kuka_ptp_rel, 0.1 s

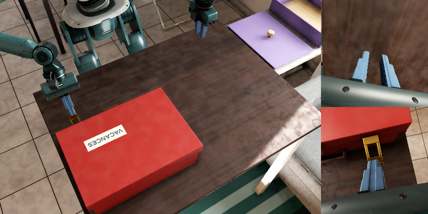R joints 74 82 -97 130 -136 59 66, 409 -329 96, 49 -3 -87, -5 -100 1, 0. L joints 93 63 -102 125 86 -82 -30, 366 247 139, 0 0 -100, 100 -2 0, 22. Torso joints 393. Base. Camera 1062 -400 924, -49 33 -81, 55 83 0

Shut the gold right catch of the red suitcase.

R: PTP_REL {A1 -0.70, A2 -0.16, A3 -0.35, A4 -0.12, A5 -1.74, A6 -0.62, A7 1.05}
